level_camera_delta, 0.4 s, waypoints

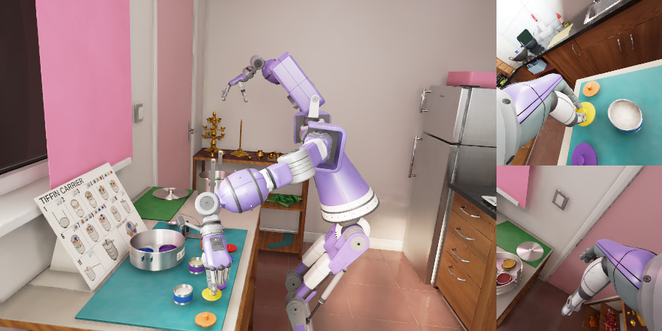R -63 143 1968, 0 100 0, -99 0 10, 96, tips 15 -12 123, 21 106 124, 4 106 125, -13 107 122. L -65 568 884, 0 100 0, -40 0 92, 2, tips 15 -36 125, 15 -61 126, 6 -45 66, -10 -41 58. Base. Camera 623, 1 24 97, 100 -6 0

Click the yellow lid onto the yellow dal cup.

R500500500 L481454534500531500498t501494498i501506498m500500500r500500501 B500500500
